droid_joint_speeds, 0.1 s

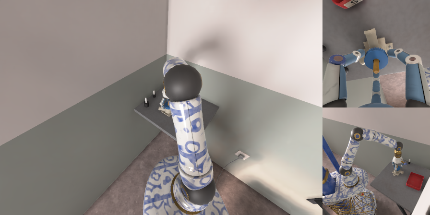R joints -15 27 -24 97 12 59 172, 531 -27 871, 0 0 -100, -100 9 0, 61, tips 0 -38 147, 33 19 147, -33 19 147. Torso joints 414. Base. Head -12 48. Camera 17 135 1437, 65 -14 -74, -21 -98 0

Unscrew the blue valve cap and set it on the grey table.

[0.00, 0.00, 0.00, 0.00, 0.00, 0.00, 0.00, 0.72, 0.000, 0.021, 0.000, -0.015, -0.010, 0.000, 0.015, -0.011, 0.000, 0.000, 0.000, 0.000, 0.00, 0.00, 0.00]
